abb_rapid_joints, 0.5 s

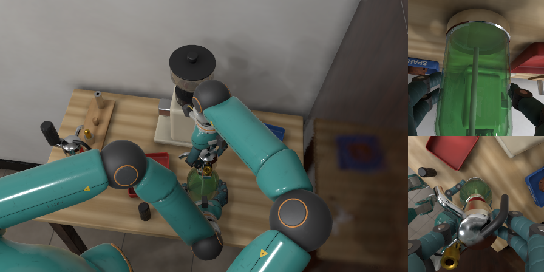R joints 123 41 -97 84 -65 78 -103, 500 -36 263, 1 -1 -100, 97 -23 1, 42, tips 0 -30 145, 12 29 147, -12 30 147. L joints 120 -8 -127 78 -105 82 -119, 497 -32 84, 71 47 -53, -56 83 -1, 80, tips 0 48 145, 12 -49 147, -12 -49 146. Torso joints 464. Base. Camera 62 -255 1142, 47 25 -85, 53 -85 4
T_ROB_R: MoveAbsJ [122.7,40.8,-97.3,84.0,-64.7,78.1,-103.4], vmax, fine, tool0;
T_ROB_R: g_MoveTo 42.0;
T_ROB_R: Set_thumb [0.0,-29.6,145.1];
T_ROB_R: Set_index [11.5,28.7,146.6];
T_ROB_R: Set_middle [-11.5,30.2,146.7];
T_ROB_L: MoveAbsJ [120.0,-7.7,-126.8,77.8,-104.6,82.1,-118.9], vmax, fine, tool0;
T_ROB_L: g_MoveTo 79.9;
T_ROB_L: Set_thumb [0.0,48.1,145.4];
T_ROB_L: Set_index [11.5,-49.4,146.6];
T_ROB_L: Set_middle [-11.5,-48.5,146.3];
Set_torso [463.8];
Set_base [0.0,0.0,0.0];

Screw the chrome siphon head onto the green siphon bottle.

T_ROB_R: MoveAbsJ [120.7,38.8,-97.9,83.5,-66.6,76.0,-102.4], vmax, fine, tool0;
T_ROB_R: g_MoveTo 27.4;
T_ROB_R: Set_thumb [0.0,-2.5,134.9];
T_ROB_R: Set_index [11.5,6.7,140.5];
T_ROB_R: Set_middle [-11.5,7.8,140.5];
T_ROB_L: MoveAbsJ [119.9,-7.8,-126.9,77.8,-104.6,81.9,-118.8], vmax, fine, tool0;
T_ROB_L: g_MoveTo 64.9;
T_ROB_L: Set_thumb [0.0,18.8,140.6];
T_ROB_L: Set_index [11.5,-26.4,144.7];
T_ROB_L: Set_middle [-11.5,-24.4,143.6];
Set_base [0.1,-0.1,0.0];
